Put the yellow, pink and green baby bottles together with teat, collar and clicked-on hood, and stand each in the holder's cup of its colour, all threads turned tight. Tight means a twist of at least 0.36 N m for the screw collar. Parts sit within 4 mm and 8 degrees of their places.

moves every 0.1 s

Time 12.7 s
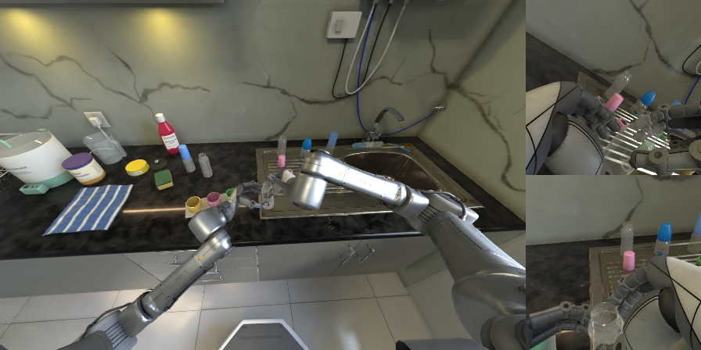C545 R503619357446582520536501593036t514523634i526576636m507575635r489546560e607592312 L498626357593531521523500403056t513486634i525413635m506414635r489413631e406639255

R489500496t500512498 Lt501496500i500505500m500505500r500505500
R494500498t500512498 Lt501496500i500505500m500505500r500505500
R497499498t500512498 Lt501496500i500505500m500505500r500505500
R498499498t500511498 Lt501496500i500505500m500505500r500505500
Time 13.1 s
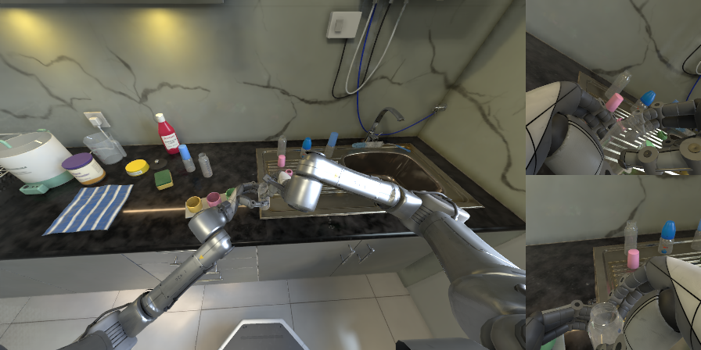C545 R500620357445581520537502593036t514523634i526576636m507575635r489546560e604594313 L498626357593531521523500403047t513482634i524419636m506419635r489418631e406639255

Rt500511498 Lt501496500i500505500m500505500r500505500
Rt500511498m500496499 Lt501496500i500505500m500502500r500505500
Rt500511498 Lt501496500i500505500m500499500r500505500
Rt500511498 Lt500501500i500501500m500501500r500505500
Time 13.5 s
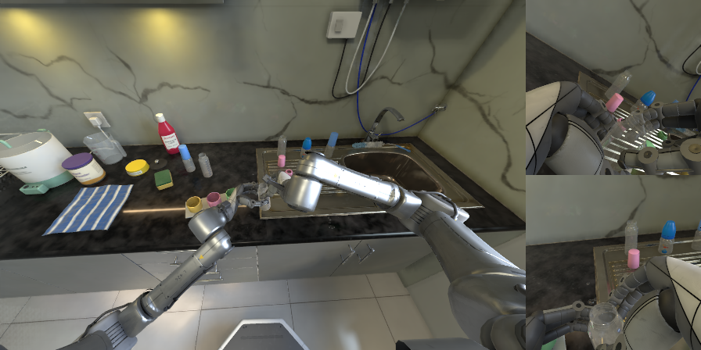C545 R500619357445581520536502593036t514523634i526576636m507575635r489546560e604594313 L498626357593531521523500403040t514478634i525423636m506422636r489424631e406639255

Rt500506499i500497499m500498499 Lt501483496i499510497m500506498r500503499
Rt500499500i500501500m500499500 Lt503467490i499518495m500511497r500505499
R500498499m500501500 Lt505457484i498524492m500513496r500507498
Ri500501500 Lt504459484r500506498
